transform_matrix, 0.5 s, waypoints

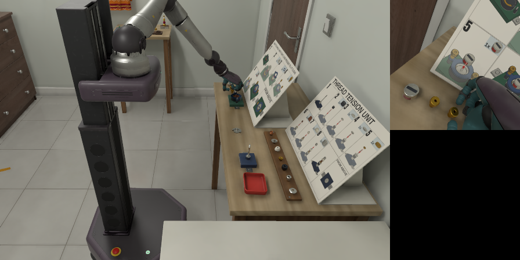R 493 408 829, 3 11 -99, 100 2 3, 16, tips 17 25 106, 17 69 107, 6 44 72, -10 41 63, -22 40 57. Base. Camera 306 -1030 1563, -1 82 -57, 100 1 1
matrix: -0.027 0.999 0.028 0.493 0.993 0.024 0.113 0.408 0.113 0.031 -0.993 0.829; gripper: 0.016; thumb: 0.017 0.025 0.106; index: 0.017 0.069 0.107; middle: 0.006 0.044 0.072; ring: -0.010 0.041 0.063; little: -0.022 0.040 0.057
base: 0.000 0.000 0.000

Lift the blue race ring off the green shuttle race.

matrix: -0.027 0.999 0.028 0.493 0.993 0.024 0.113 0.408 0.112 0.031 -0.993 0.841; gripper: 0.018; thumb: 0.016 0.020 0.108; index: 0.016 0.074 0.109; middle: 0.006 0.043 0.074; ring: -0.010 0.041 0.066; little: -0.021 0.039 0.060
